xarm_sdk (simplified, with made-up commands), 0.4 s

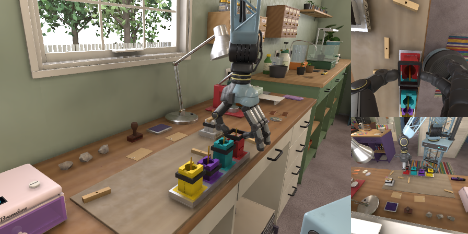R 645 -47 97, 0 0 -100, -89 -45 0, 48, tips 0 -37 159, 30 95 176, 0 35 161, -30 95 176. Camera 32 463 415, 86 -40 -32, -42 -91 1
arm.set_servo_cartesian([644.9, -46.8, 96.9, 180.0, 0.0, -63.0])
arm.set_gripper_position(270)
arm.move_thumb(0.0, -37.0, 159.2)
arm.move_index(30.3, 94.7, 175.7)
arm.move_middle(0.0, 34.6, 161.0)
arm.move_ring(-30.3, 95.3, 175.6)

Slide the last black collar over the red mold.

arm.set_servo_cartesian([643.8, -48.0, 93.3, 180.2, 0.5, -63.5])
arm.set_gripper_position(189)
arm.move_thumb(0.0, -32.0, 158.1)
arm.move_index(30.3, 94.3, 175.9)
arm.move_middle(0.0, 26.7, 158.7)
arm.move_ring(-30.3, 94.9, 175.8)
